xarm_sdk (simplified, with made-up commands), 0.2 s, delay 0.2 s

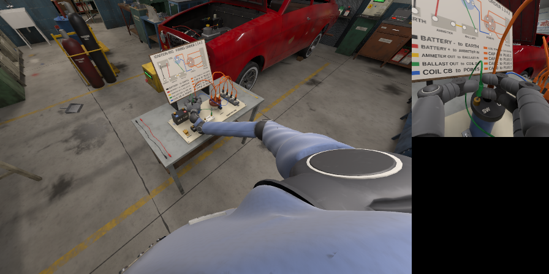R 1055 -354 993, 94 -31 -10, -30 -95 12, 3, tips 0 -14 157, 15 11 159, -15 12 160. Base. Camera 126 -39 1721, 55 -26 -79, -43 -90 0
arm.set_servo_cartesian([1055.3, -354.2, 992.9, 128.4, -81.0, 33.5])
arm.set_gripper_position(16)
arm.move_thumb(0.0, -14.0, 157.4)
arm.move_index(15.2, 10.8, 159.2)
arm.move_middle(-15.2, 12.0, 159.8)
base.move(0.0, 0.0, 0.0)

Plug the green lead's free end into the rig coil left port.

arm.set_servo_cartesian([1055.0, -353.3, 989.4, 128.6, -81.0, 33.3])
arm.set_gripper_position(0)
arm.move_thumb(0.0, 0.4, 148.8)
arm.move_index(15.2, -2.2, 152.1)
arm.move_middle(-15.2, -1.0, 152.4)
base.move(-0.1, 0.0, 0.0)
